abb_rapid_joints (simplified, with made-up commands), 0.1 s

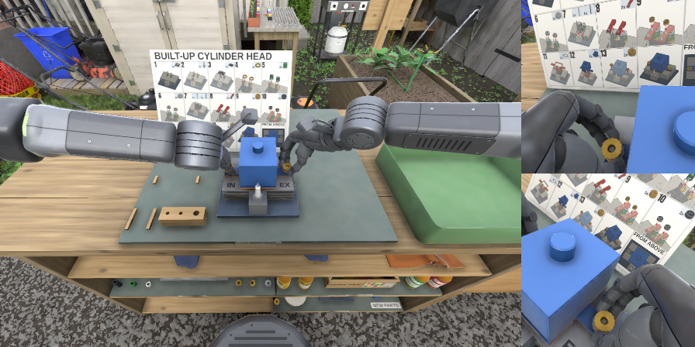R joints 108 44 -111 111 76 -40 64, 462 -73 97, -12 32 -94, 95 33 -1, 18, tips 15 31 124, 24 64 126, 6 64 126, -9 40 63, -21 39 57. L joints 105 34 -106 120 54 -82 132, 461 83 96, 18 -29 -94, -84 -54 0, 19, tips 16 -29 124, 23 -63 125, 6 -63 124, -10 -40 63, -21 -39 57. Torso joints 269. Base. Head 0 45. Camera 74 -2 492, 68 0 -74, 0 -100 0
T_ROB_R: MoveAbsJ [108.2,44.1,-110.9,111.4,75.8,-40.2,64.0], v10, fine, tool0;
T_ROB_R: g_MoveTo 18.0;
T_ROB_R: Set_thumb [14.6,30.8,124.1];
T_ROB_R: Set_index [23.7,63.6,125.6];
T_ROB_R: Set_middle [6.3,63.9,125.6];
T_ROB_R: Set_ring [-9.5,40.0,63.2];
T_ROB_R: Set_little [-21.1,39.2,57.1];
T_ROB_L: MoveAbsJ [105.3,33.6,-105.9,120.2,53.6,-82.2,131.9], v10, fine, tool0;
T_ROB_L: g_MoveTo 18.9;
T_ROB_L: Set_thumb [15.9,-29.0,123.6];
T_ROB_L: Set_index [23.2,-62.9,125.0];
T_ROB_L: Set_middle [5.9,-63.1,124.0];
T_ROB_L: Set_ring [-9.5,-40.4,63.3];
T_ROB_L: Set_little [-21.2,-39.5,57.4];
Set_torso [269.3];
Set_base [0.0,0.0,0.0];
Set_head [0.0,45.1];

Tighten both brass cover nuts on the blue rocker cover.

T_ROB_R: MoveAbsJ [107.6,42.3,-109.2,117.5,58.9,-53.1,94.8], v300, fine, tool0;
T_ROB_R: g_MoveTo 3.2;
T_ROB_R: Set_thumb [16.6,44.8,120.1];
T_ROB_R: Set_index [22.7,54.6,122.6];
T_ROB_R: Set_middle [6.1,55.3,122.5];
T_ROB_R: Set_ring [-9.5,40.0,61.1];
T_ROB_R: Set_little [-20.1,40.2,55.1];
T_ROB_L: MoveAbsJ [105.5,40.6,-106.5,120.8,52.8,-67.1,113.0], v300, fine, tool0;
T_ROB_L: g_MoveTo 4.1;
T_ROB_L: Set_thumb [15.9,-42.0,120.6];
T_ROB_L: Set_index [22.4,-55.9,123.0];
T_ROB_L: Set_middle [5.8,-58.1,123.0];
T_ROB_L: Set_ring [-9.6,-40.4,61.0];
T_ROB_L: Set_little [-20.2,-40.5,55.4];
Set_base [0.1,0.0,0.0];
